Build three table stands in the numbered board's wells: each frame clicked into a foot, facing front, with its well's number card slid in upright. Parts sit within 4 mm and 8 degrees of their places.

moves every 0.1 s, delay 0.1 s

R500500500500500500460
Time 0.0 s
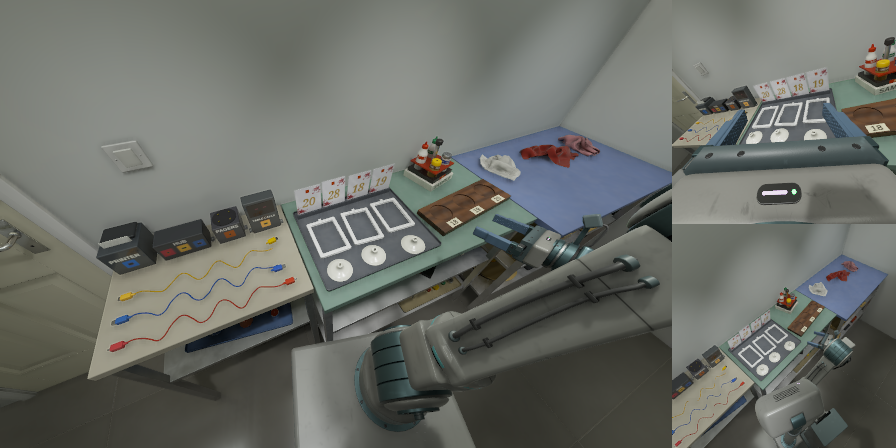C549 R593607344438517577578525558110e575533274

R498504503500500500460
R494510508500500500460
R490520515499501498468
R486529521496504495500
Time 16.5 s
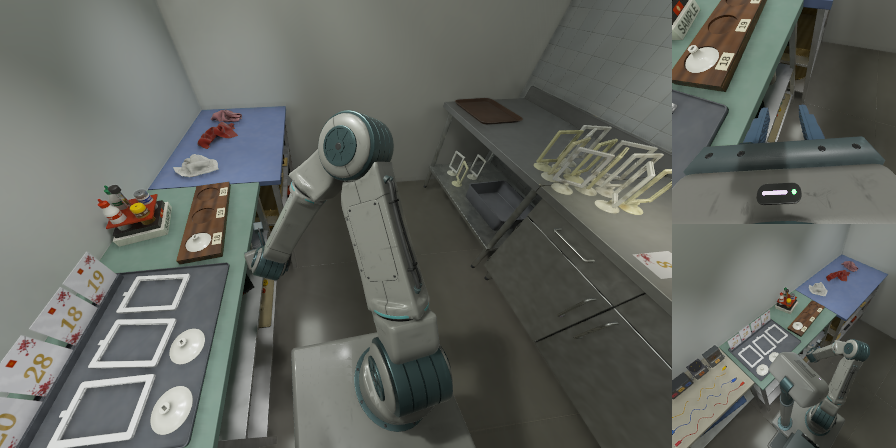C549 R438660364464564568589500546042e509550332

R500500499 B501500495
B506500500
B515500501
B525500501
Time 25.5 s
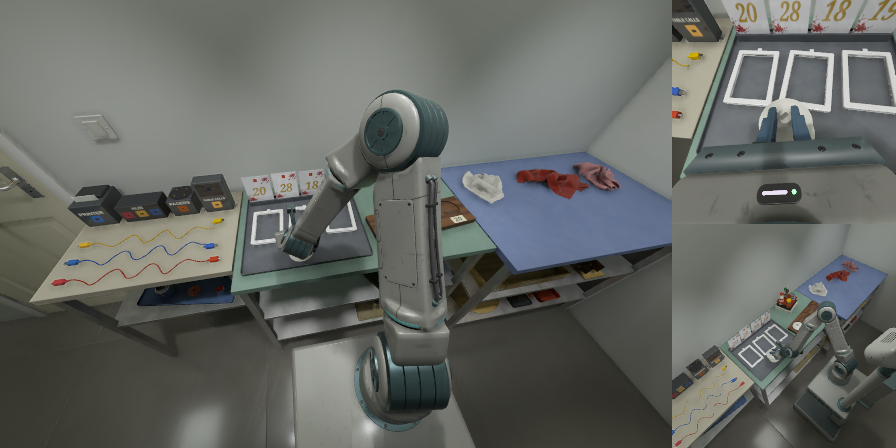C549 R469653378478567571596501529019e528539322

R564497519499511499500
R564497518500511500500
R564497518500510500500
R564497519500510500500
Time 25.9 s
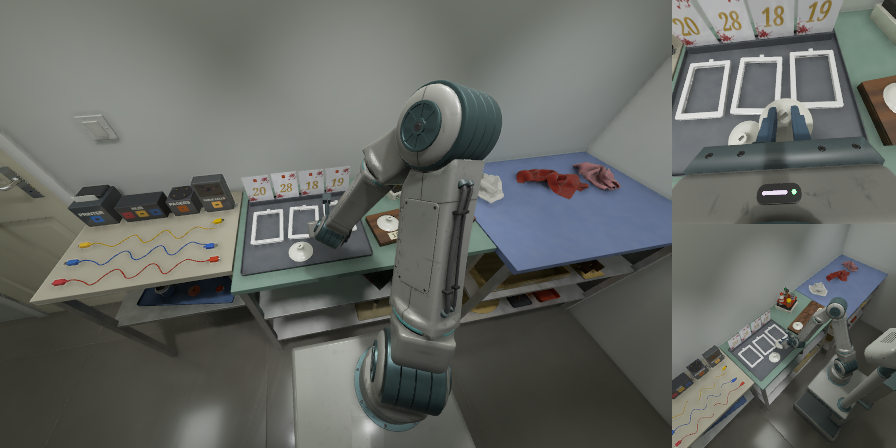C549 R496652386490567573599501513019e539536317

R565498519500511499500
R564499518500511499500
R564500518501511500500
R564500518501511500500
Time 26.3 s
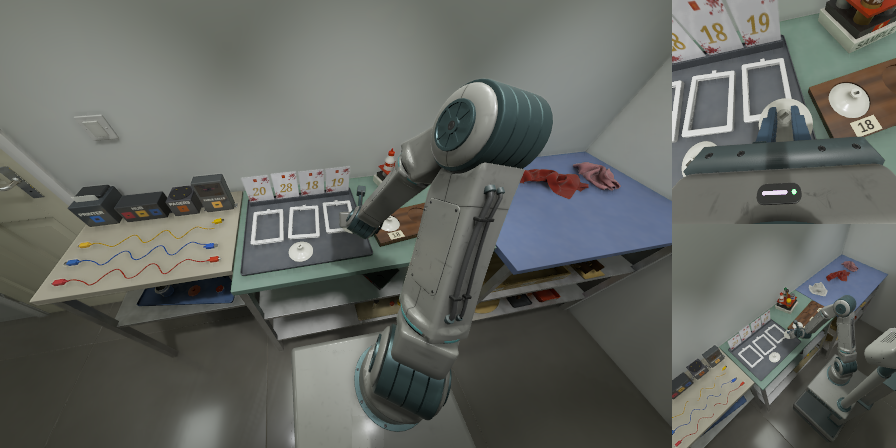C549 R523651394501567574600500498019e549536314

R564501518501511499500
R564500519501511499500
R564501519501511500500
R563502518502510500500
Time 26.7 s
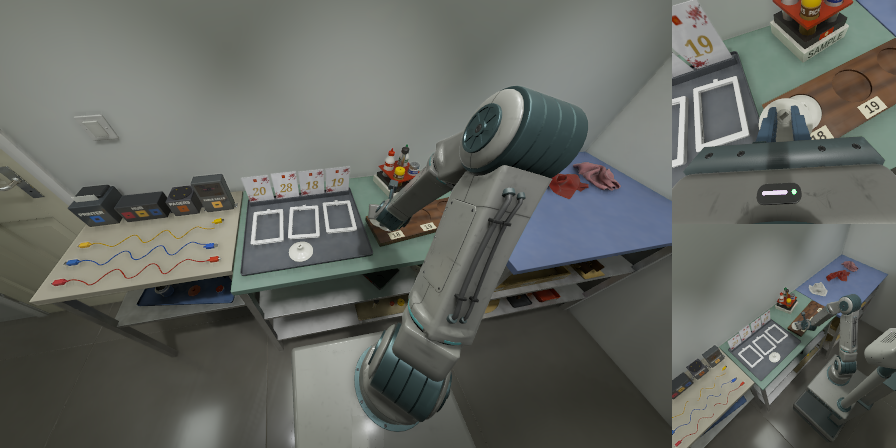C549 R551651402513566573598500482019e558538314

R562502517502510499500
R557503516502509499500
R549504515501506500500
R540509513501504500500
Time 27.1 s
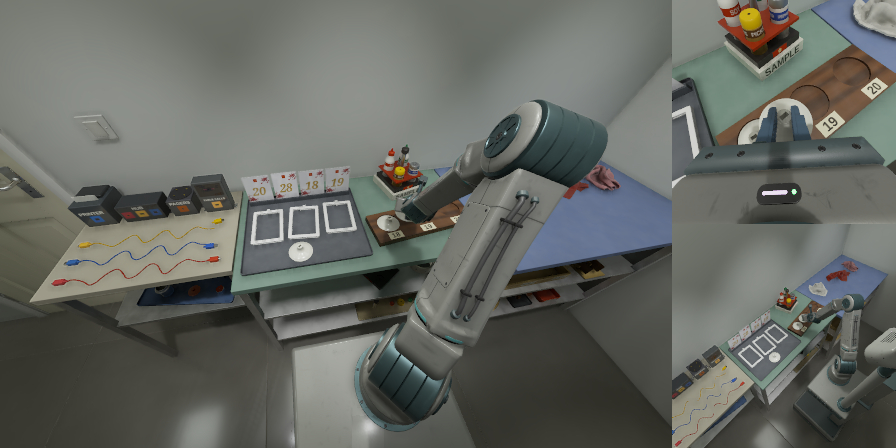C549 R576653409524565573595500469019e568543316

R531516511
R519520510
R510519508500501500500
R503513504
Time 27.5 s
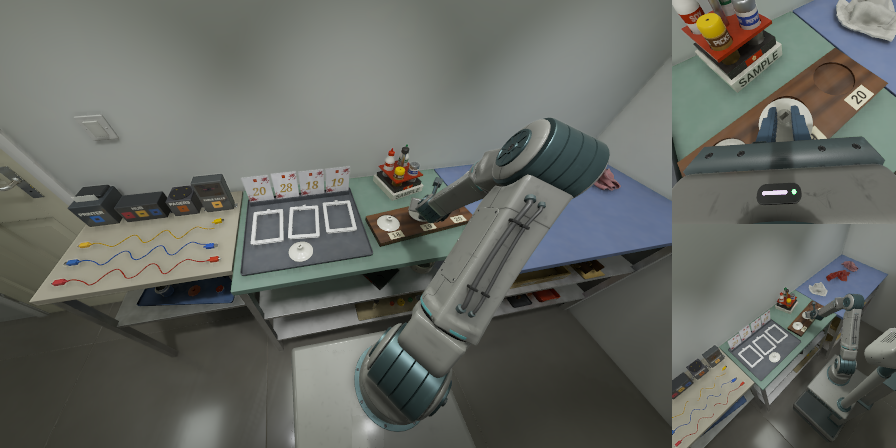C549 R587660414525564572594500467019e575551320

R500506502
hold
hold
hold
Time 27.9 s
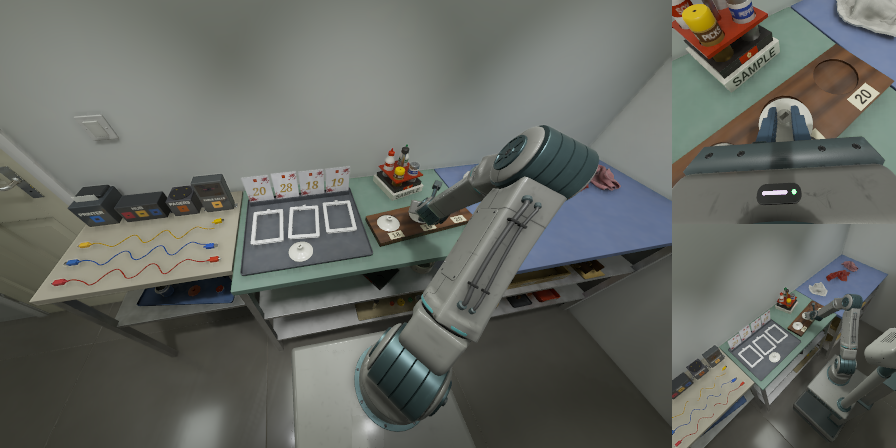C549 R588662414526564572594500466019e576552322

hold
R501503506
R502506511
R502508510
R502507506e500506507
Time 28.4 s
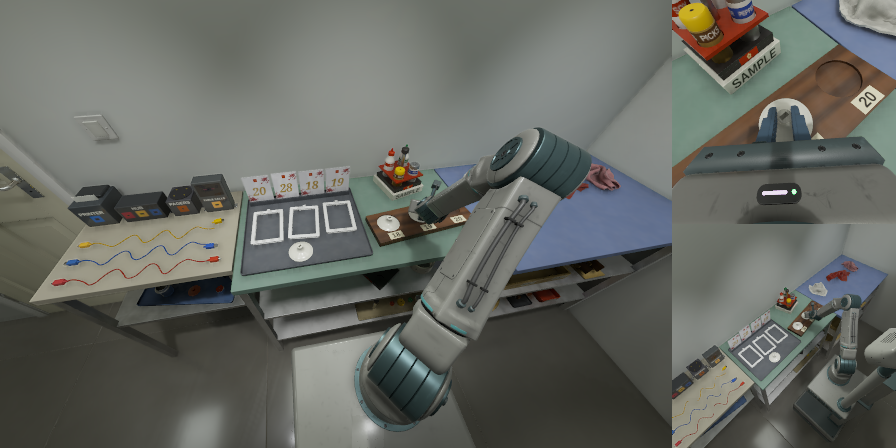C549 R588664417526565572594500466019e577555324

R501506502e501505505
R500506501e502505503
R500506500e503505502
R500505500e502504502
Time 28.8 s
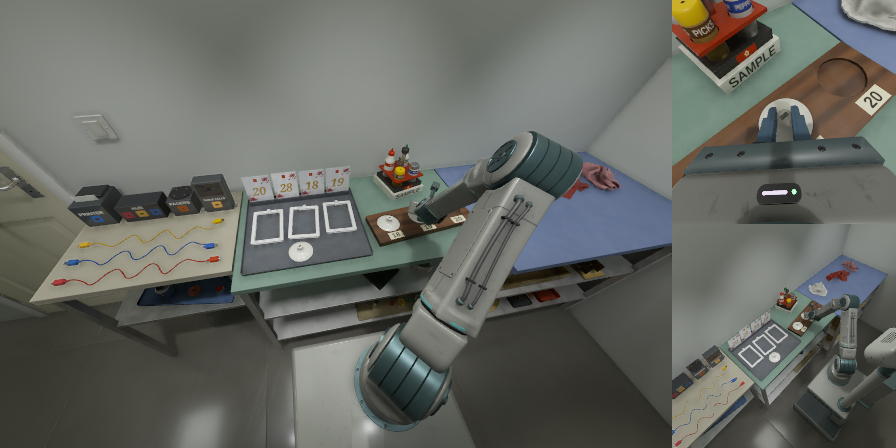C549 R589667418526564572594500466019e577557326

Re502502502
hold
hold
hold
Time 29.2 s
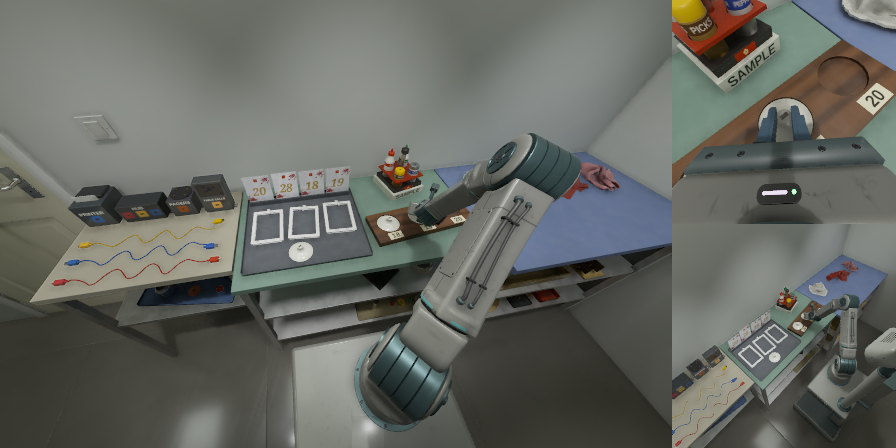C549 R589668418526564572594500466019e578557326

hold
R500501500500500500523
hold
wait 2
R499495499
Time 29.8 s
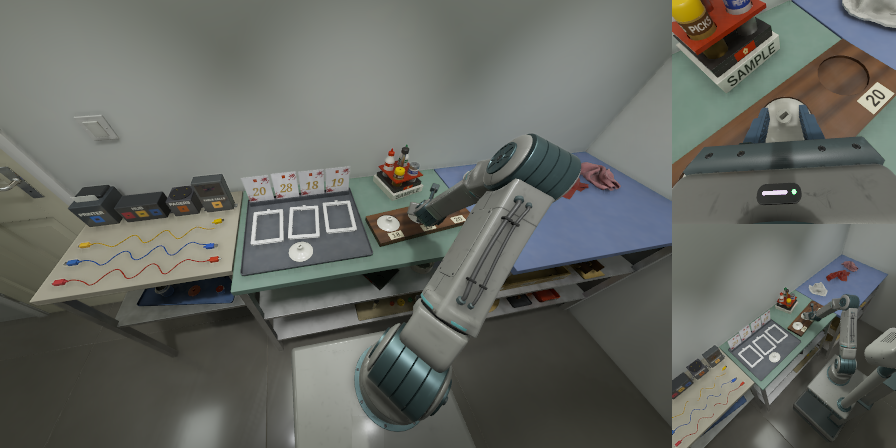C549 R589668418526564572594500466042e578558326

R499487497
R497480495
R495477494
R490482493500499500500
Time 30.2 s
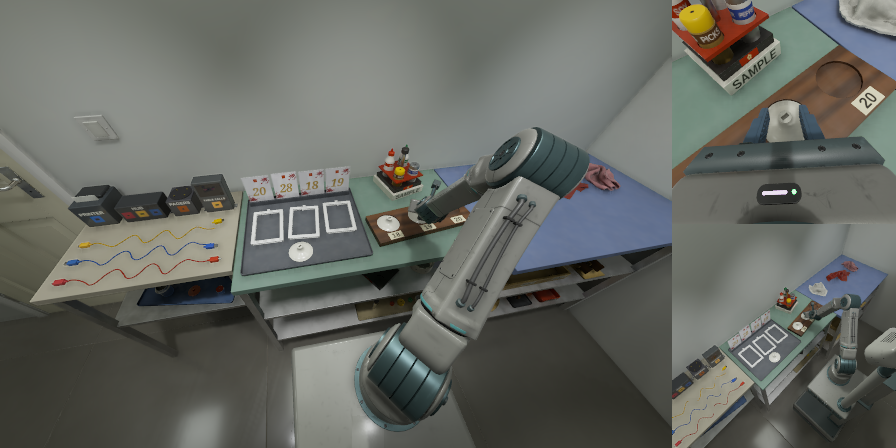C549 R587661417526564572594500466042e575552323

R483491491
R474498489500499500500
R462500486500498500500e482491500
R452500482500497500500
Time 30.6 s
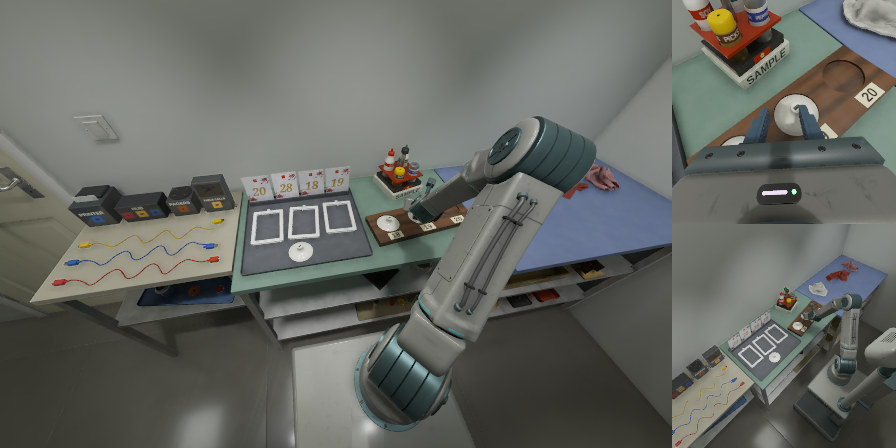C549 R577659412524564573595500468042e569547321

R444500479500496500500
R441500478500496500500
R441500478500495500500
R441500478499495500500
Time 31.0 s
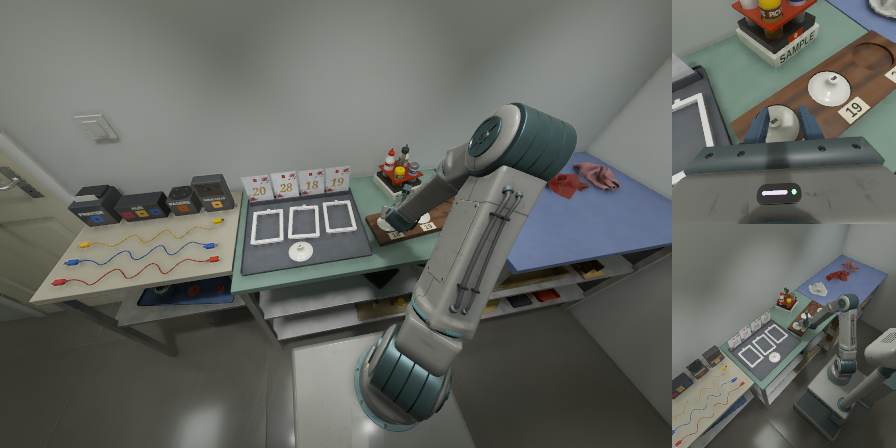C549 R552658403520564574597500474042e560543321

R441500478499496500500
R440500478500496500500
R440501477500496500500
R441501477500495500500
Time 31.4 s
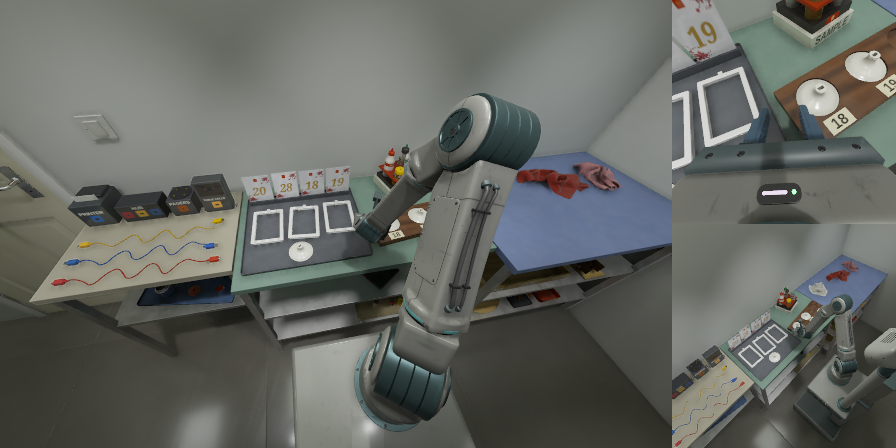C549 R527658393515564575598500480042e548542324

R441500478500495500500
R441500478500496500500
R441500478500496500500
R441500478500495500500
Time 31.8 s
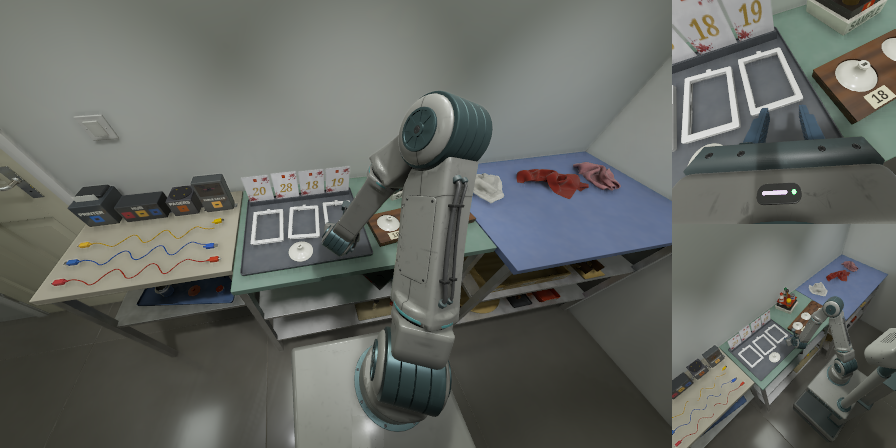C549 R502658384511564576599500486042e534542327

R441500479500495500500
R444500479500496500500
R449500481500497500500
R458502484500497500500
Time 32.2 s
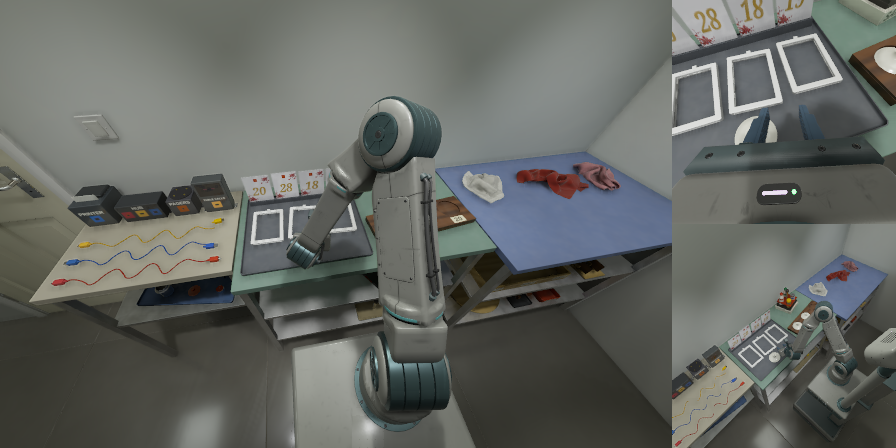C549 R479658375506564576600499492042e520545330

R466506487
R477511491
R487514496
R495512499
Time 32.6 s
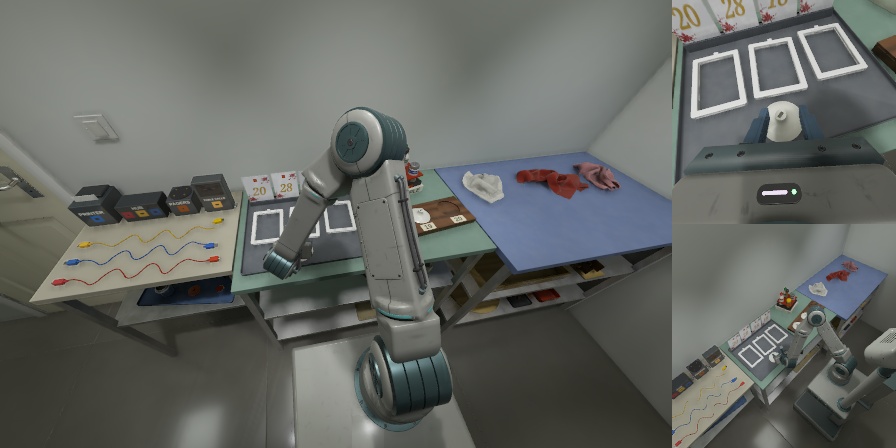C549 R468662371505564577600499494042e512550334

hold
hold
hold
hold
hold
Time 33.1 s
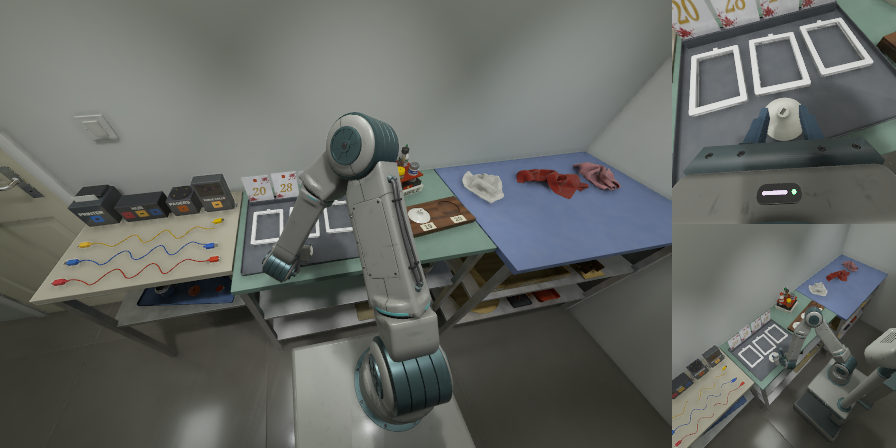C549 R468664371505564577600500494042e511552335

R500504504
R499509509500499501500
R499514511
R499516510
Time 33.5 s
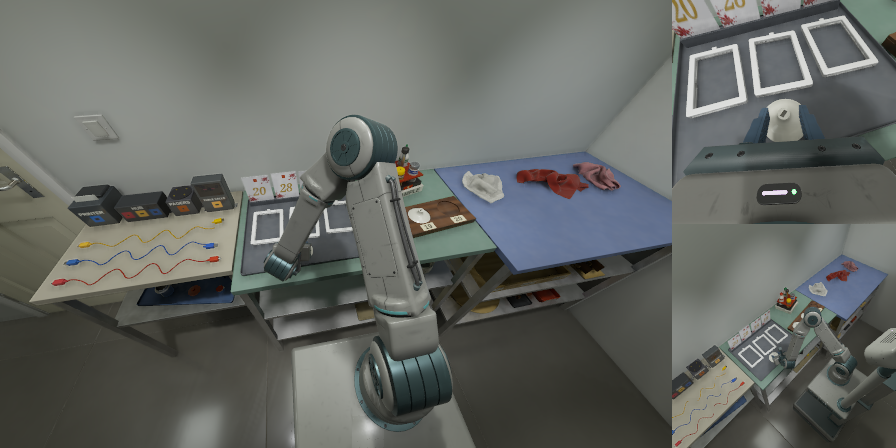C549 R467667374504564577600500495042e511555338

R499514507
R500511504
hold
R500502500
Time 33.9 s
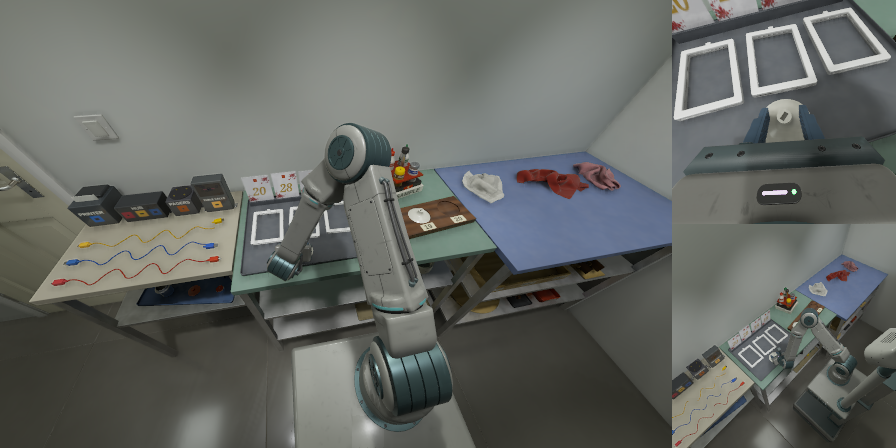C549 R467672376504564577600500495042e510559341

hold
hold
hold
R500500500500500500460
R500500500500500500460
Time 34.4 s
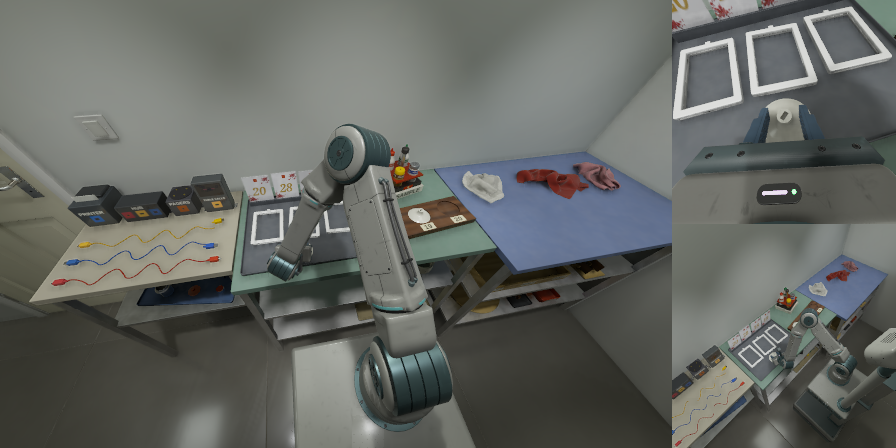C549 R467672376504564577600500495024e510559341

R500500500500500500476
hold
R500495500
R501486500
R503475500
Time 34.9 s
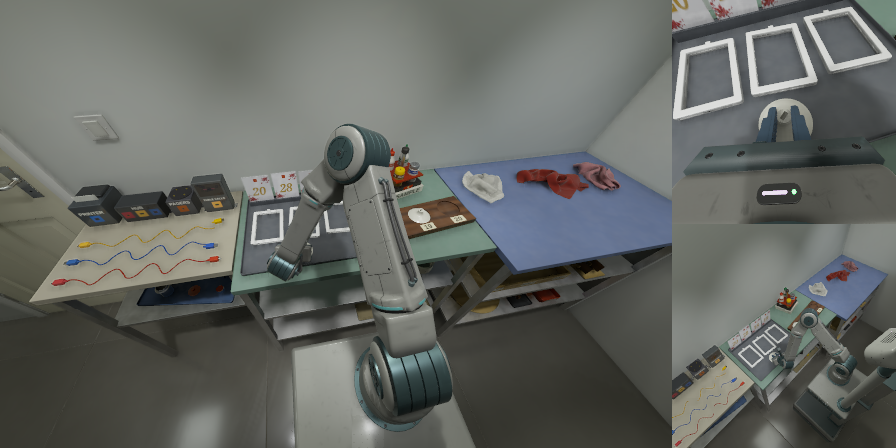C549 R467671376504564577600500495019e511557339

R507467502500501500500
R514468505500502500500
R522475507500502500500e522477481
R532484510499503500500e525483486
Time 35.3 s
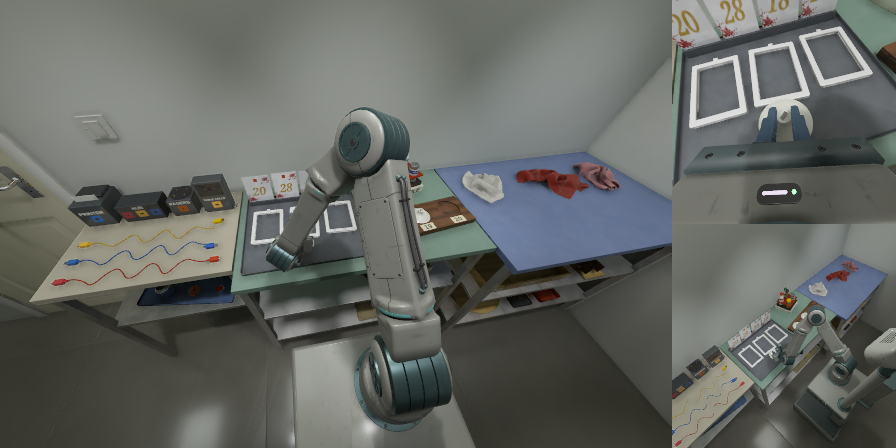C549 R471658377505564577600500493019e518546331

R543490514499505500500
R552494516500506500500
R558495518500507500500
R562495519499508500500
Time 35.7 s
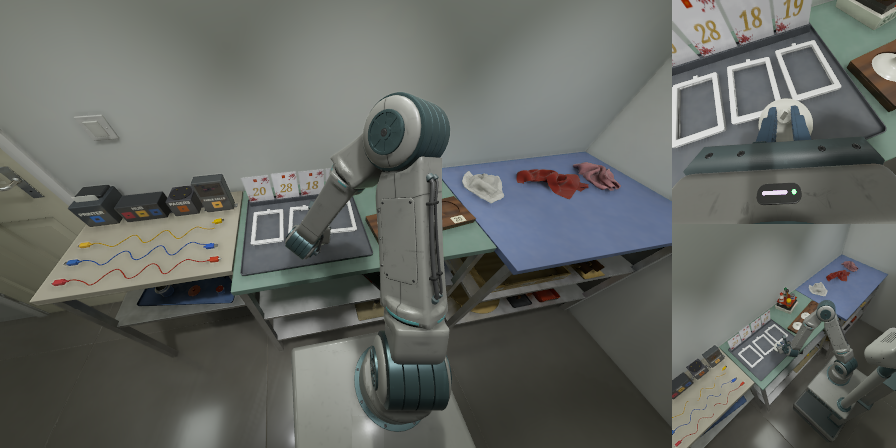C549 R490655383510565575599501486019e529541325

R563495520499508500500
R563496520500507500500
R563496520500507500500
R563496519500508500500
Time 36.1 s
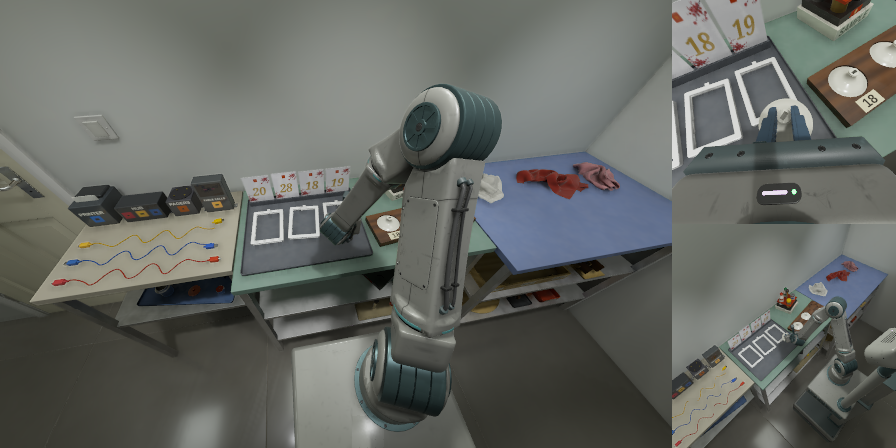C549 R517653392518566573597501476019e541538320

R563497519500508500500
R563498519500508500500
R563498520500507500500e526504497
R563499520500507500500e526506499
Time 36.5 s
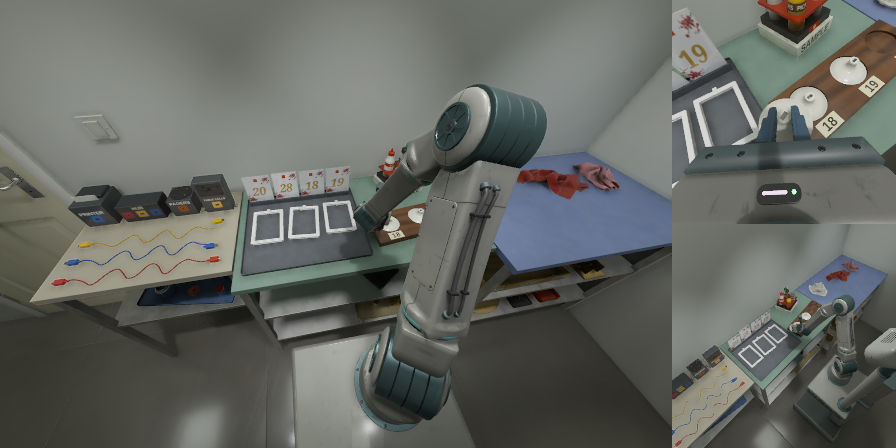C549 R543652400526566571594501465019e551538318

R563499519500508500500e523507501
R562500519500508499500
R562500520501507499500
R563501520501507500500
